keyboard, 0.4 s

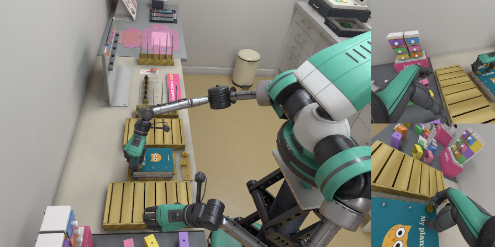R -118 964 826, 0 100 0, -34 0 -94, 36, tips 16 19 125, 24 71 126, 6 69 124, -10 41 65, -22 39 59. L 6 830 526, -10 83 55, 99 1 16, 96, tips 15 12 123, 21 -106 124, 4 -106 125, -13 -107 122, -28 -104 102. Base. Camera 1001, 6 65 75, 100 -9 0

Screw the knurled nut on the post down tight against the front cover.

R> a1 q7 x7 thumb 0 2 0 index -1 -3 0 middle 1 0 1
